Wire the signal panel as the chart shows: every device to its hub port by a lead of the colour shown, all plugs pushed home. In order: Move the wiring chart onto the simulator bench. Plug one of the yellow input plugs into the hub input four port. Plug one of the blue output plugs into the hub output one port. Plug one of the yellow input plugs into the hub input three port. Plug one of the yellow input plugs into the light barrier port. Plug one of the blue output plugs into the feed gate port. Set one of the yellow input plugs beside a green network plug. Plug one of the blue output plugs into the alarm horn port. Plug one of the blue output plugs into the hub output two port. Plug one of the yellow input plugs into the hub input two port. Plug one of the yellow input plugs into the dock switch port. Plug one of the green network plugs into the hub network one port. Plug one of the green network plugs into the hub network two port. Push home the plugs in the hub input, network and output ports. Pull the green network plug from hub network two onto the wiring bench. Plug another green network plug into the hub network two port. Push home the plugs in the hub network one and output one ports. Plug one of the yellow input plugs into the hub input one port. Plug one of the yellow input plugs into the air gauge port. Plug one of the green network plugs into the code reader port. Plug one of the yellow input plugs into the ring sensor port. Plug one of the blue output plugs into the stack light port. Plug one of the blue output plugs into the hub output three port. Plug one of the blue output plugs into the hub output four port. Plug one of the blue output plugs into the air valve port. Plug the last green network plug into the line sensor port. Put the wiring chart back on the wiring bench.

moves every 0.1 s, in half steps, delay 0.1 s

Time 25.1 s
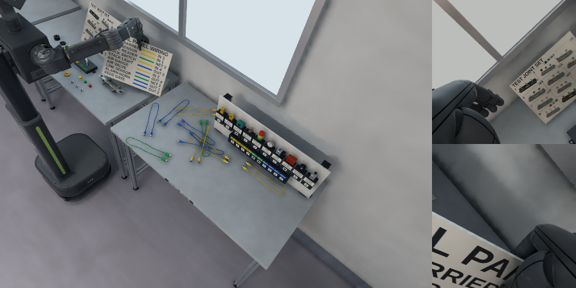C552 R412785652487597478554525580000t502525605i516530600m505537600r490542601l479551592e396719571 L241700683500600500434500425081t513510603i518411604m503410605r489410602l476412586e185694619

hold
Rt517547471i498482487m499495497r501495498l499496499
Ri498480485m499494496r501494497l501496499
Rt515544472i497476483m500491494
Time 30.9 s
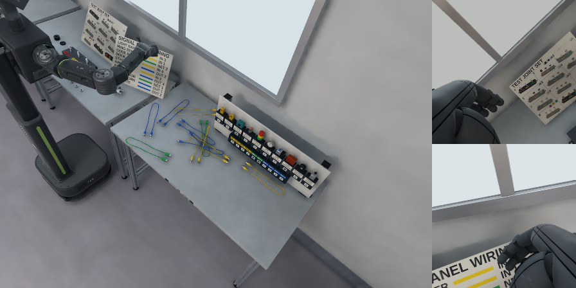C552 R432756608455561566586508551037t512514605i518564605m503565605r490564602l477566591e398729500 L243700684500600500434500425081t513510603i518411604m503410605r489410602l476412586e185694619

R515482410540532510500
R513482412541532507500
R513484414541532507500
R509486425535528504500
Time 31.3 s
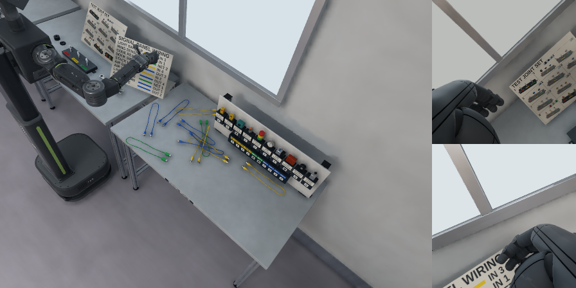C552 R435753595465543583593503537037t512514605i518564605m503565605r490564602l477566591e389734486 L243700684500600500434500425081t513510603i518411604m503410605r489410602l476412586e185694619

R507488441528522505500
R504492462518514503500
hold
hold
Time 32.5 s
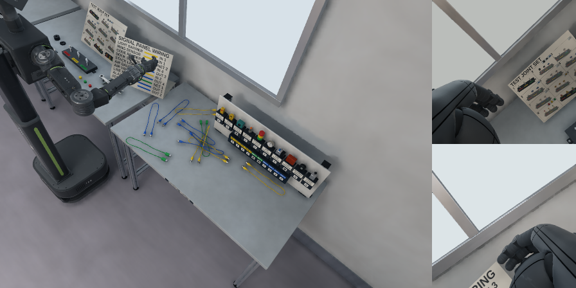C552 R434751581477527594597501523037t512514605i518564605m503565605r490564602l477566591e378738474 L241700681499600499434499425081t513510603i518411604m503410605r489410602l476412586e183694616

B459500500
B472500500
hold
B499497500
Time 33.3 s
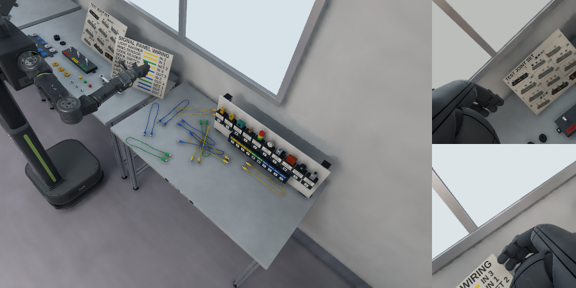C552 R427751568477527594597501523037t512514605i518564605m503565605r490564602l477566591e369738461 L233701668500600499434499425081t513510603i518411604m503410605r489410602l476412586e174694602

B499474500
B500470500
B500466500
B500462500
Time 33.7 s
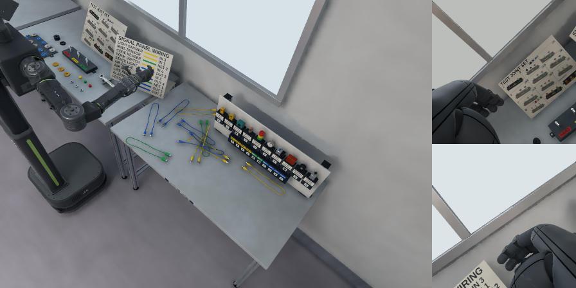C552 R434750559478526594597500523037t512514605i518564605m503565605r490564602l477566591e377738454 L240700659500600500434500425081t513510603i518411604m503410605r489410602l476412586e182694595

B500458500
B500454500
B500450500
B500447500
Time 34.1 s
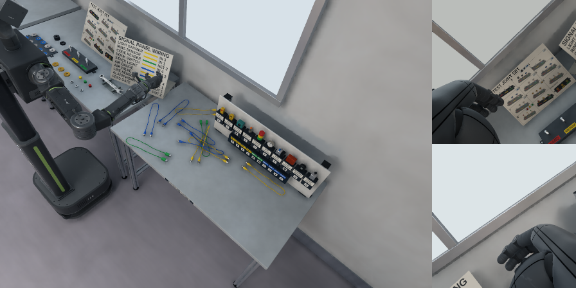C552 R448750548478526594597500523037t512514605i518564605m503565605r490564602l477566591e390738442 L253700647500600500434500425081t513510603i518411604m503410605r489410602l476412586e194694584

B500444500
B500441499
B500438499
B500436500
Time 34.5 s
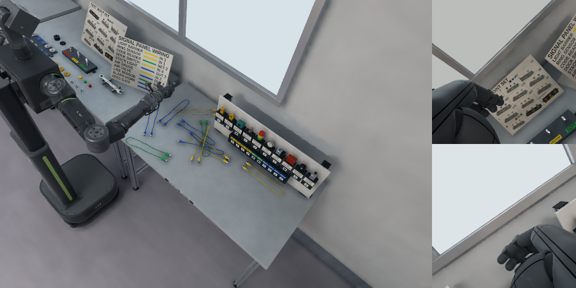C552 R465750532478526594597500523037t512514605i518564605m503565605r490564602l477566591e407738427 L271700632500600500434500425081t513510603i518411604m503410605r489410602l476412586e211694569

B499434500
B499432500
B500430500
B500428500
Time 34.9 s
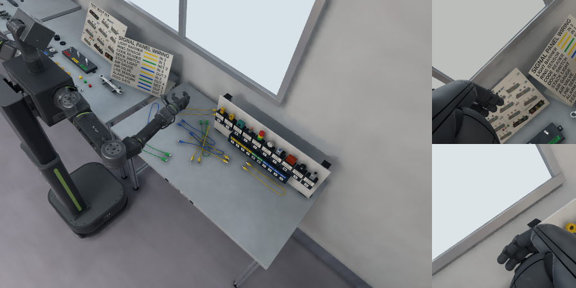C552 R486750513478526594597500523037t512514605i518564605m503565605r490564602l477566591e427738409 L292700613500600500434500425081t513510603i518411604m503410605r489410602l476412586e232694551

B500427500
B500427500
B500426500
B500426500
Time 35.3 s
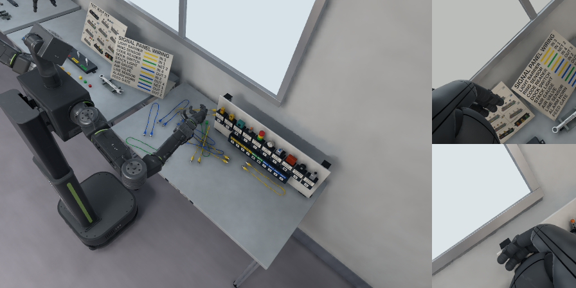C552 R509750493478526594597500523037t512514605i518564605m503565605r490564602l477566591e449738389 L315700593500600500434500425081t513510603i518411604m503410605r489410602l476412586e254694531

B500426500
B499426500
B499427500
B500428500
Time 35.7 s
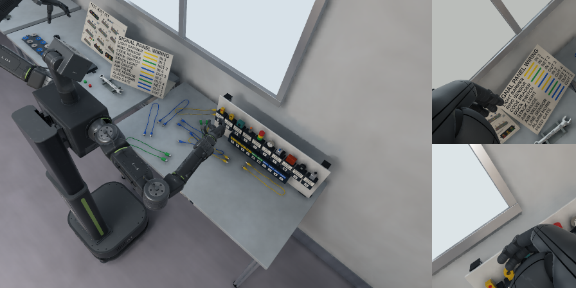C552 R532750473478526594597500523037t512514605i518564605m503565605r490564602l477566591e472738368 L338700573500600500434500425081t513510603i518411604m503410605r489410602l476412586e277694510

B500429499
B500430499
B500432500
B500434500
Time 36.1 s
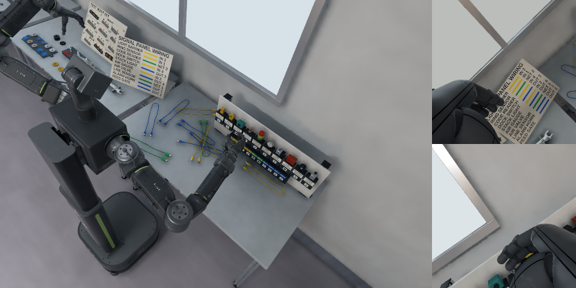C552 R553750453478526594597500523037t512514605i518564605m503565605r490564602l477566591e494738349 L360700553500600500433500425081t513510603i518411604m503410605r489410602l476412586e299694491

B500437500
B500439500
B500442500
B499445500
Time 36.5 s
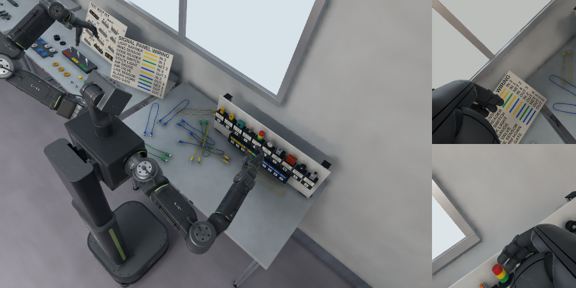C552 R573750436478526594597500523037t512514605i518564605m503565605r490564602l477566591e514738331 L379700536500600500434500425081t513510603i518411604m503410605r489410602l476412586e319694473

B499448500
B500451500
B500455500
B500459500
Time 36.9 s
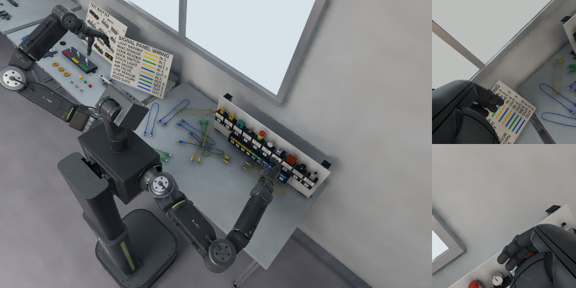C552 R589750421478526594597500523037t512514605i518564605m503565605r490564602l477566591e530738316 L395700521500600500433500425081t513510603i518411604m503410605r489410602l476412586e335694459

B500463500
B500467500
B500471500
B500475500
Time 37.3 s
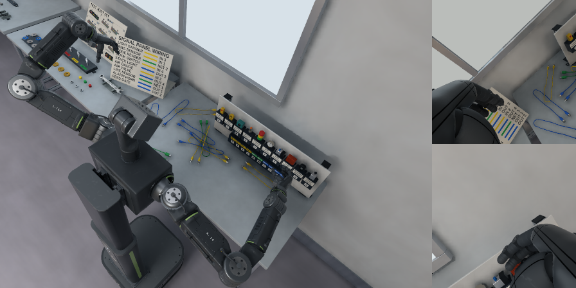C552 R600750411478526594597500523037t512514605i518564605m503565605r490564602l477566591e542738306 L406700511500600500434500425081t513510603i518411604m503410605r489410602l476412586e347694448

B500480500
B500484500
B500489500
B500494500
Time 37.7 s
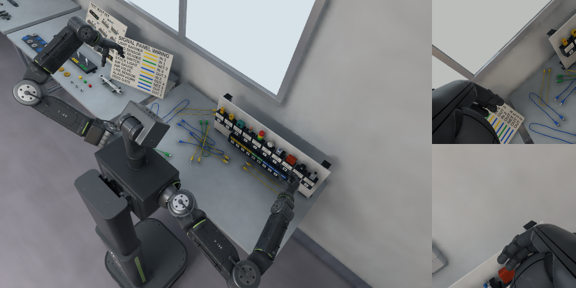C552 R606750406478526594597500523037t512514605i518564605m503565605r490564602l477566591e548738300 L412700506500600500433500425081t513510603i518411604m503410605r489410602l476412586e353694442

hold
hold
hold
hold
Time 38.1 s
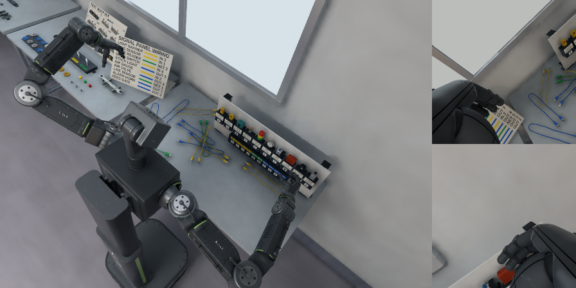C552 R606750406478526594597500523037t512514605i518564605m503565605r490564602l477566591e549738299 L412700506500600500434500425081t513510603i518411604m503410605r489410602l476412586e354694441

hold
hold
hold
R497496503499500498500
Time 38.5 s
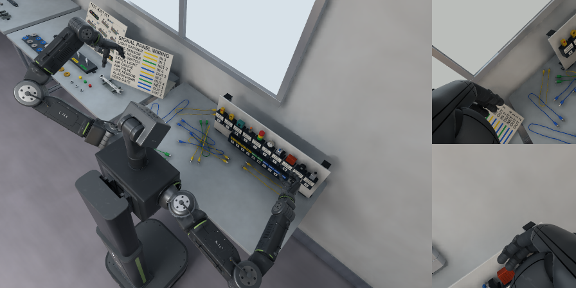C552 R606750406478526594597500523037t512514605i518564605m503565605r490564602l477566591e549738299 L412700506500600500433500425081t513510603i518411604m503410605r489410602l476412586e354694441

R497494505497498497500
R495490510496496495500
R493488514495494494500e509484508 Le500500500
R490484519493492492500e515478511
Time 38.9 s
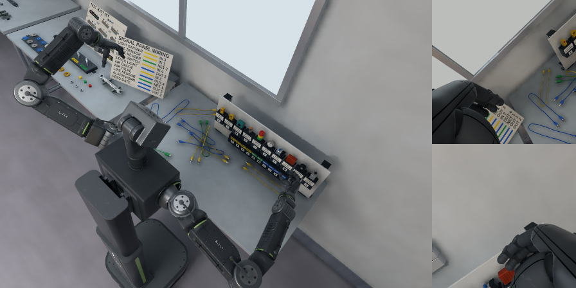C552 R606749407477528593597499524037t512514605i518564605m503565605r490564602l477566591e550737299 L412700506500600500434500425081t513510603i518411604m503410605r489410602l476412586e354694441

R486482526492490491500e518476514
R481482536492488491500e520474520 Le500500500
R477482544491486492500e524478524
R473484551491484492500e527480527 Le502498499
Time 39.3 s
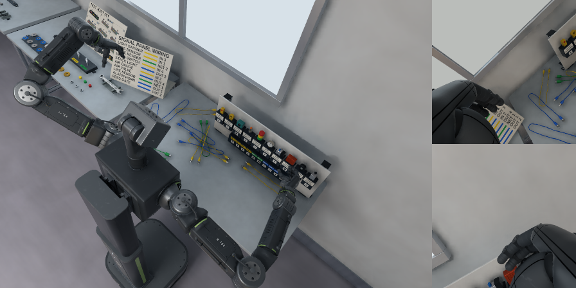C552 R604747411474533591596496529037t512514605i518564605m503565605r490564602l477566591e552734301 L412700506500600500434500425081t513510603i518411604m503410605r489410602l476412586e354694441

R469484556492484491500e528488534
R464488559493482492500e530494535
R461490561498482494500
R458492561500480497500
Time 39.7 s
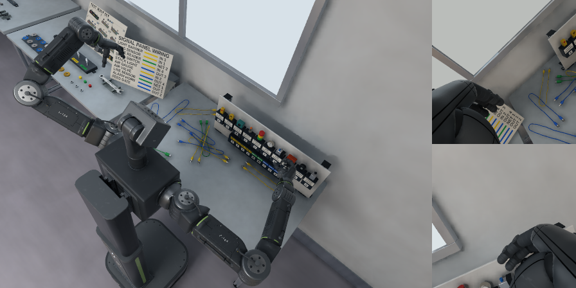C552 R599745419467538587592494538037t512514605i518564605m503565605r490564602l477566591e556731306 L412700506500600500433500425081t513510603i518411604m503410605r489410602l476412586e354694441

R458496558503482500500e527516537
R460498551504484502500e523516533
R466500540505488506500e518540527 Le501504502
R473502529507490508500e510550520
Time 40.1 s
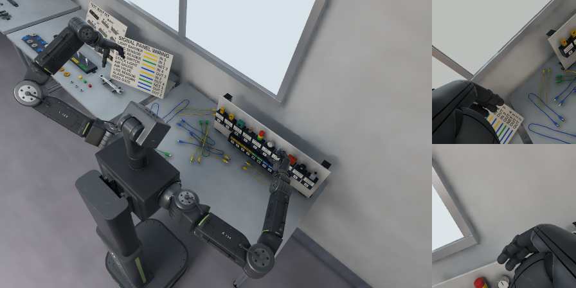C552 R593745428459537584589493546037t512514605i518564605m503565605r490564602l477566591e560733311 L412700506500600500433500425081t513510603i518411604m503410605r489410602l476412586e355694441

R483506515508496509500e503562513
R496508501512500511500e495574504
R510510484513506512500e485576492
R523512466513512512500e476572481
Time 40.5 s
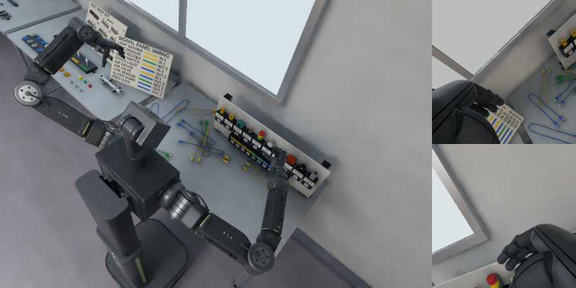C552 R590745432455533583587495549037t512514605i518564605m503565605r490564602l477566591e562739315 L412700506500600500434500425081t513510603i518411604m503410605r489410602l476412586e355694441

R531514451509516511500e470560475
R535514443508518509500
R540514436504520507500
R541512432502522506500e463528464
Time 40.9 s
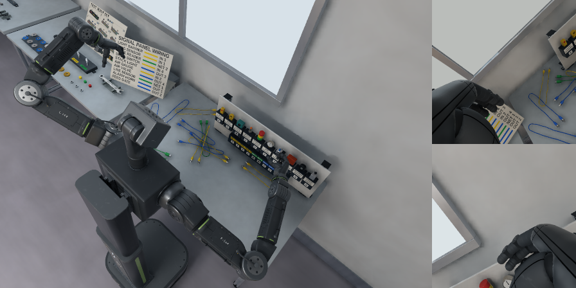C552 R595747425460526588591497542037t512514605i518564605m503565605r490564602l477566591e559749312 L412700506500600500433500425081t513510603i518411604m503410605r489410602l476412586e354694441

R541512429501522504500e463520464
R539510429500520503500e463514464
R534508433498518501500e465510467
R528506438497516500500e469506471
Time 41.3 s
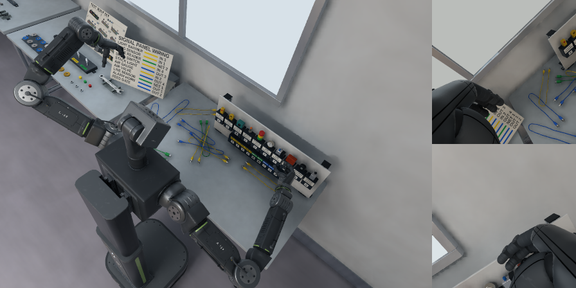C552 R601749415469524592595499532037t512514605i518564605m503565605r490564602l477566591e553753306 L412700506500600500433500425081t513510603i518411604m503410605r489410602l476412586e355694441

R523504448497514500500e473500473
R518502457497512500500e480500480
R512502471e485500486
R507500483
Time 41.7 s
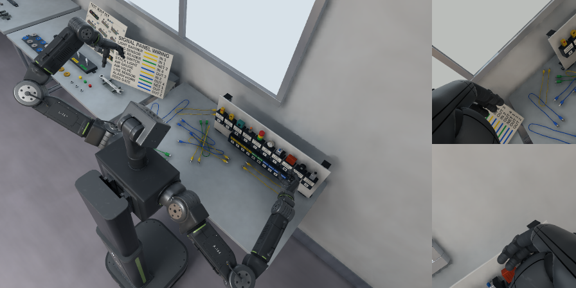C552 R605750407476526594597500525037t512514605i518564605m503565605r490564602l477566591e549754302 L412700506500600500433500425081t513510603i518411604m503410605r489410602l476412586e354694441

R503500492
R500500497500502500500
hold
hold
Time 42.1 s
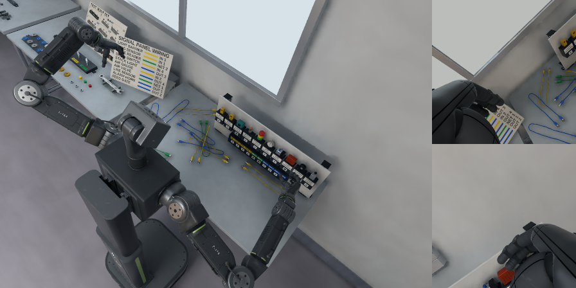C552 R606750406478526594597500523037t512514605i518564605m503565605r490564602l477566591e547754301 L412700506500600500434500425081t513510603i518411604m503410605r489410602l476412586e354694441

R499498498
hold
Ri500502500m500499499
Rt500494501i499508501m500489494r500494498l500498500
Rt500485501i497517501m501476480r501479487l502486497
Rt501479499i496521499m501476468r502471471l505472485
